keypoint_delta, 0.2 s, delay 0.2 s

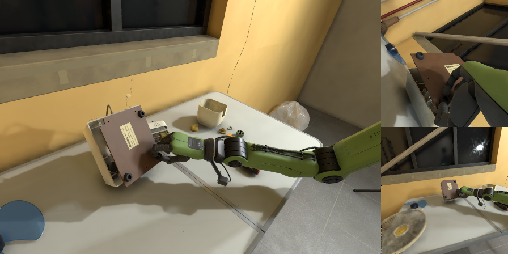R -33 439 488, -76 61 23, -65 -72 -25, 7, tips 19 31 107, 21 61 109, 6 45 63, -10 43 55. Camera 1211, 8 55 83, 99 -15 0

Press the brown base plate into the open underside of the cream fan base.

R497501502497495499507505503t501514493i500483488m500500500r500500500
